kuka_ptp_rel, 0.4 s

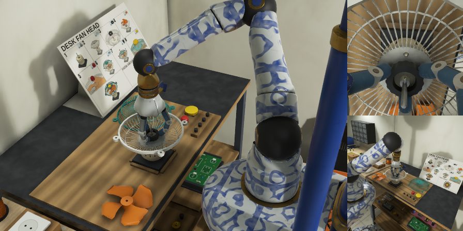R joints 64 49 78 118 -56 63 -111, 453 -41 118, 2 0 -100, -89 46 -1, 40, tips 0 -28 145, 24 13 146, -25 15 146. Torso joints 557. Base. Camera -107 801 960, 39 -69 -61, -88 -47 -4

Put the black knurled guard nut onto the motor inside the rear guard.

PTP_REL {A1 -2.10, A2 -4.48, A3 -4.26, A4 -0.21, A5 4.17, A6 -3.39, A7 19.62}
GRIP(25.6)
